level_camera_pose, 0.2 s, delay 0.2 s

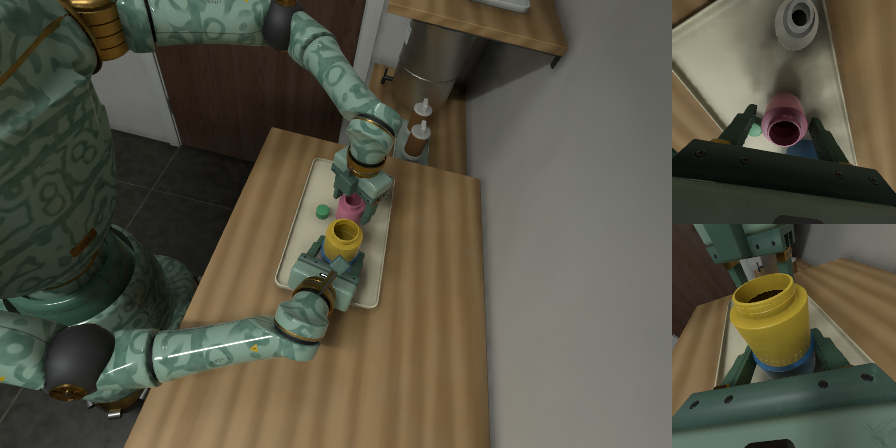R 93 604 345, 36 35 86, 92 0 -38, 72. L 118 595 451, 0 100 -1, 67 -1 -74, 73. Base. Camera 643, 12 82 55, 99 -14 0
R523651336536535586592500462072 L529649363500600499567499426073 B500500500

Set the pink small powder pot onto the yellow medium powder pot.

R523651336536535586592499462063 L529649363500600499567499426036
